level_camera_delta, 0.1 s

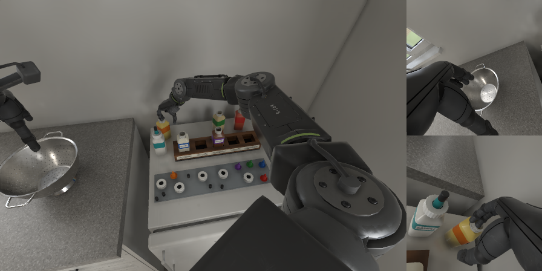R -154 539 595, 1 100 -1, -93 2 37, 47, tips 12 9 105, 20 69 106, 6 69 105, -8 34 54, -18 32 49. L -328 244 238, 0 100 0, 67 0 -75, 81, tips 13 10 103, 18 -89 104, 3 -90 105, -11 -90 102, -24 -88 86. Base. Head -42 47. Camera 692, 0 73 68, 100 0 0

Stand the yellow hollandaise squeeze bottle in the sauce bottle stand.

R469504529502551501501i500501500m500500500r500500501l500500501 L500500500500500500500 B500500500 E500499
